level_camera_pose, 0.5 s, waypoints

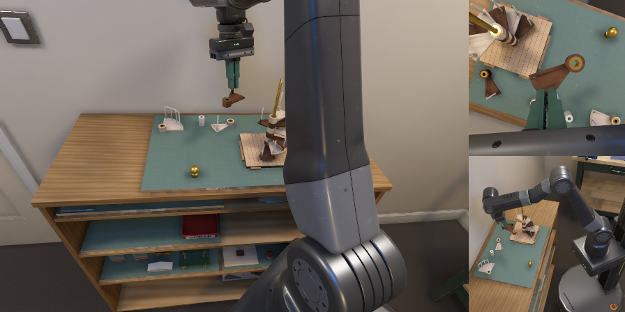R 21 340 677, 10 98 -18, -86 0 -51, 3. Base. Camera 1409, 5 67 74, 100 -7 0
R505585419510598482414500449003 B500500500

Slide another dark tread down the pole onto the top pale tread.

R531560421517598486438500422000
